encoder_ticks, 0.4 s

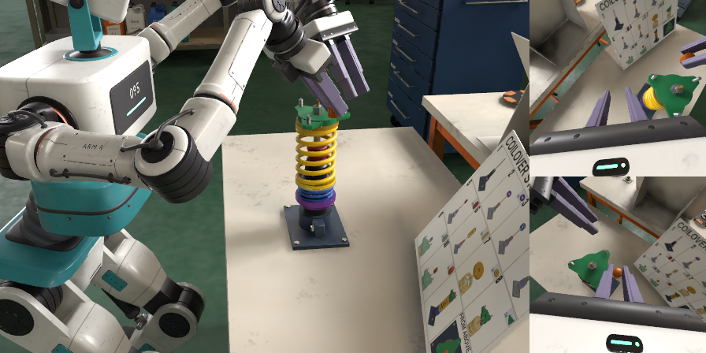R joints 95 23 -58 94 -101 89 25, 540 0 307, 45 43 -78, 69 -72 0, 21. L joints 130 43 -111 91 -69 64 13, 580 163 283, 46 -30 -84, -54 -84 0, 35. Torso joints 203. Base. Camera 574 -985 670, -15 87 -46, 99 16 -2
3127,2308,1389,3115,904,3064,2334,21,3522,2534,786,3087,1267,2781,2199,35,203,0,0,2048

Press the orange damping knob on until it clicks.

3180,2256,1394,3172,923,3114,2467,13,3522,2534,786,3087,1266,2781,2200,35,203,0,0,2048
